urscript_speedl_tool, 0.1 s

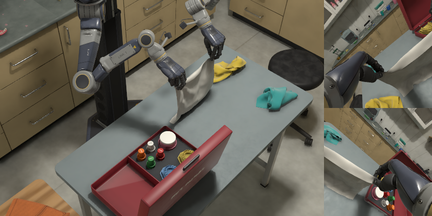R 68 1312 1309, 13 99 -10, 80 -16 -58, 0, tips 17 44 122, 24 57 125, 6 54 124, -10 43 56, -22 42 51. L 228 1313 1487, 11 99 -11, -66 16 74, 0, tips 15 -38 125, 25 -47 125, 8 -50 126, -10 -43 56, -22 -42 51. Base. Camera 2353, 0 74 67, 100 0 0

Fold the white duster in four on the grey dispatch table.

speedl(in_tool([-0.011, 0.090, 0.111, 0.04, 0.00, 0.02]), a=5) # right
rq_move(255) # right
set_thumb([0.000, 0.000, 0.000]) # right
set_index([0.000, 0.000, 0.000]) # right
set_middle([0.000, 0.000, 0.000]) # right
set_ring([0.000, 0.000, 0.000]) # right
set_little([0.000, 0.000, 0.000]) # right
speedl(in_tool([-0.007, -0.080, 0.117, -0.09, 0.03, -0.01]), a=5) # left
rq_move(255) # left
set_thumb([0.000, 0.000, 0.000]) # left
set_index([0.000, 0.000, 0.000]) # left
set_middle([0.000, 0.000, 0.000]) # left
set_ring([0.000, 0.000, 0.000]) # left
set_little([0.000, 0.000, 0.000]) # left
set_base([0.000, 0.000, 0.00])
